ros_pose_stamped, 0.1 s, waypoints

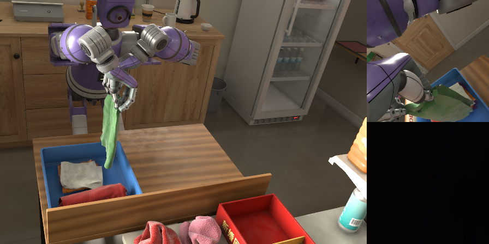R 640 -97 328, 9 -11 -99, 0 99 -11, 0, tips 15 40 125, 19 53 126, 4 49 126, -13 47 122. L 550 -94 328, 11 -10 -99, 1 99 -10, 0, tips 12 -37 125, 17 -50 125, 4 -52 126, -12 -47 122. Base. Camera 1634 -404 927, -75 41 -52, 39 91 16
right_pose: {position: {x: 0.6397, y: -0.0966, z: 0.3283}, orientation: {x: 0.000, y: 0.998, z: -0.053, w: 0.043}}
right_gripper: {position: 0.0000}
right_thumb: {thumb_x: 0.0149, thumb_y: 0.0395, thumb_z: 0.1254}
right_index: {index_x: 0.0195, index_y: 0.0525, index_z: 0.1262}
right_middle: {middle_x: 0.0042, middle_y: 0.0490, middle_z: 0.1262}
right_ring: {ring_x: -0.0129, ring_y: 0.0467, ring_z: 0.1219}
left_pose: {position: {x: 0.5502, y: -0.0941, z: 0.3283}, orientation: {x: 0.000, y: 0.997, z: -0.052, w: 0.053}}
left_gripper: {position: 0.0000}
left_thumb: {thumb_x: 0.0118, thumb_y: -0.0367, thumb_z: 0.1254}
left_index: {index_x: 0.0170, index_y: -0.0505, index_z: 0.1254}
left_middle: {middle_x: 0.0042, middle_y: -0.0519, middle_z: 0.1260}
left_ring: {ring_x: -0.0124, ring_y: -0.0472, ring_z: 0.1217}
base: {forward: 0.0000, left: 0.0000, turn_left: 0.000}

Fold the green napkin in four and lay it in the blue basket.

right_pose: {position: {x: 0.6402, y: -0.0990, z: 0.3229}, orientation: {x: 0.006, y: 0.998, z: -0.050, w: 0.042}}
right_thumb: {thumb_x: 0.0172, thumb_y: 0.0632, thumb_z: 0.1156}
right_index: {index_x: 0.0195, index_y: 0.0380, index_z: 0.1208}
right_middle: {middle_x: 0.0048, middle_y: 0.0410, middle_z: 0.1221}
right_ring: {ring_x: -0.0128, ring_y: 0.0474, ring_z: 0.1211}
left_pose: {position: {x: 0.5504, y: -0.0957, z: 0.3231}, orientation: {x: 0.004, y: 0.998, z: -0.052, w: 0.045}}
left_thumb: {thumb_x: 0.0172, thumb_y: -0.0630, thumb_z: 0.1151}
left_index: {index_x: 0.0192, index_y: -0.0364, index_z: 0.1197}
left_middle: {middle_x: 0.0047, middle_y: -0.0435, middle_z: 0.1219}
left_ring: {ring_x: -0.0124, ring_y: -0.0471, ring_z: 0.1217}
base: {forward: 0.0002, left: -0.0006, turn_left: 0.000}
